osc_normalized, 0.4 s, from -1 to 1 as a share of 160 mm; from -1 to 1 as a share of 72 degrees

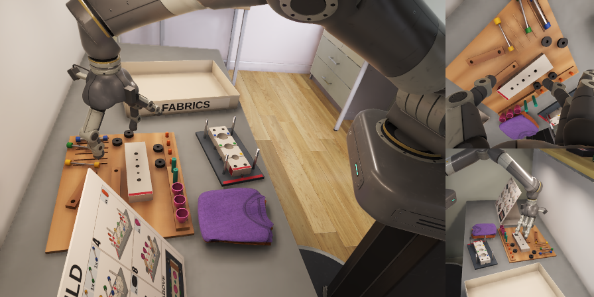R 690 50 123, -1 -5 -100, -23 -97 5, 96, tips 0 -61 176, 30 122 159, 0 59 178, -30 125 157. Camera 367 574 588, 10 -77 -62, -96 -23 14

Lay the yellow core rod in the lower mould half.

[0.294, 0.059, -0.068, 0.003, -0.003, -0.431, -0.27, 0.000, 0.000, 0.000, 0.000, 0.000, 0.000, 0.000, 0.000, 0.000, 0.000, 0.000, 0.000]
